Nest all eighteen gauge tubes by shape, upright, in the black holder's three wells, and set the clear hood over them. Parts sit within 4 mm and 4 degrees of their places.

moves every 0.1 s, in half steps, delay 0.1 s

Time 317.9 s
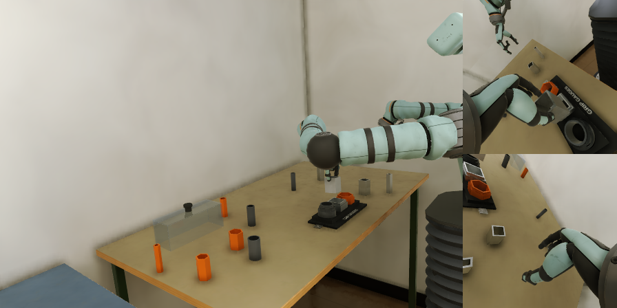C511 R643586625500600500403500525038t512505605i513573605m505536562e739550617 L583588556501599488434492425023t513485604i513438605m505462553e557545473

L514514509
L504514502500500500500
L500512500
L501512498
L502510496
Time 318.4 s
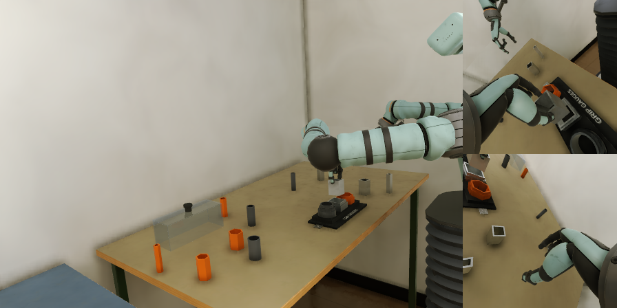C511 R643586624500600500403500525038t512505605i513573605m505536562e739550617 L586592560501599488434492426023t513485604i513438605m505462553e558548477

L502504496
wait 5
L499496497
hold
hold
L500504496
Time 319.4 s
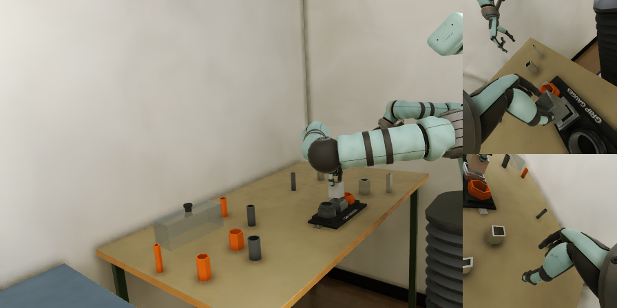C511 R643586624500600500403500525038t512505605i513573605m505536562e739550617 L586594560501599488434492426023t513485604i513438605m505462553e558549477

L499510493503498499500
L499506493
L500502496500500500500
L501502498
L501502498
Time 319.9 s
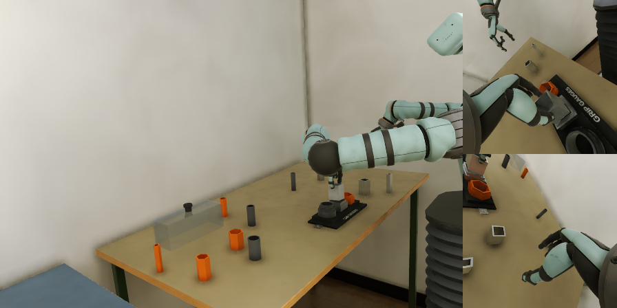C511 R643586624500600500403500525038t512505605i513573605m505536562e739550617 L586596559501599489434493425023t513485604i513438605m505462553e558551476

L502502501
L502502501503500499500
L501502494513500500500t502488498
L501504485522500501500
L500502487517500501500
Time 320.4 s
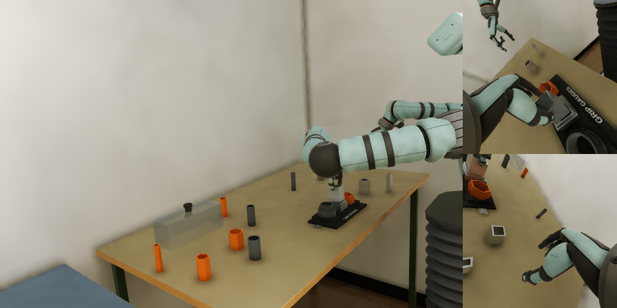C511 R643587625500600500403500525038t512505605i513573605m505536562e739550617 L586598560501600493434496425023t513485604i513438605m505462553e558553474

hold
hold
L503496499
L504498497
L502512496
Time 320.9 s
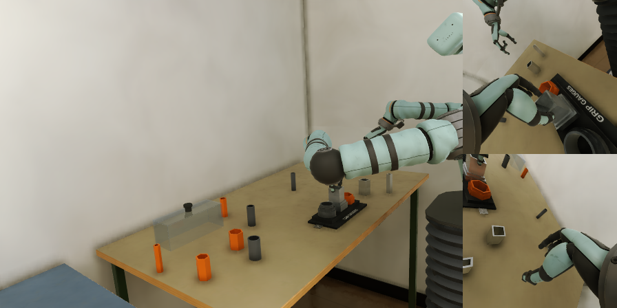C511 R643586625500600500403500525038t512505605i513573605m505536562e739550617 L586598558501600501434501425023t514485604i513438605m505462553e558555470

L500526496
L499532497502500501500
L500530500503500504500
L501522498
L501512498502498501500
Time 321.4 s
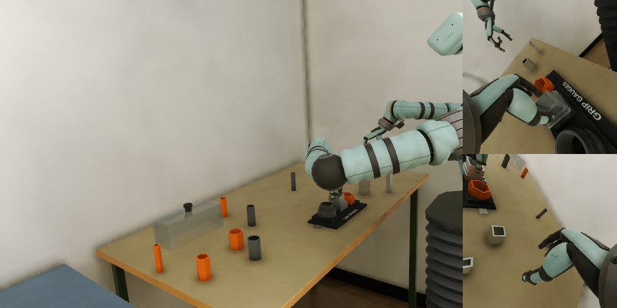C511 R643586624500600500403500525038t512505605i513573605m505536562e739550617 L586606558500600501434501425023t514485604i513438605m505462553e559559470

L501504498
hold
hold
R494498488500508500500t501504500i500496500 L499500497t500494499i500506499
R487498481500516500500 Lt501500500i500501500
